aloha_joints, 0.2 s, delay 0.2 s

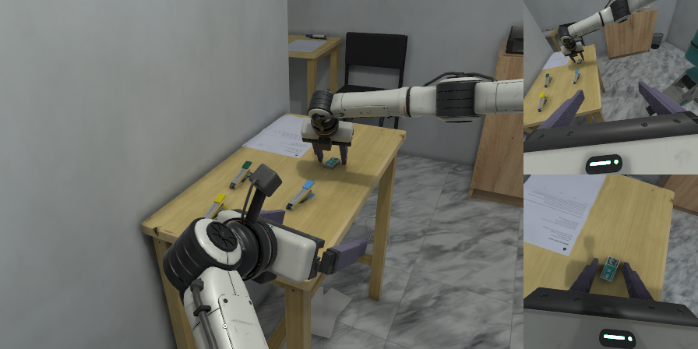R joints 70 27 -69 31 -145 77 89, 638 -522 772, 9 -56 -82, -99 -17 0, 58. L joints 49 43 -44 99 114 -71 123, 447 44 954, -9 -89 -45, -99 10 0, 128. Torso joints 310. Camera 247 520 1343, 45 -75 -49, -87 -49 -5
[0.848, 0.750, -0.760, 1.727, 1.995, -1.234, 2.143, 1.00, 1.213, 0.475, -1.197, 0.535, -2.524, 1.352, 1.555, 0.45, 0.310]

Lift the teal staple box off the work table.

[0.850, 0.750, -0.760, 1.728, 1.996, -1.235, 2.145, 1.00, 1.221, 0.470, -1.239, 0.520, -2.491, 1.338, 1.562, 0.40, 0.309]
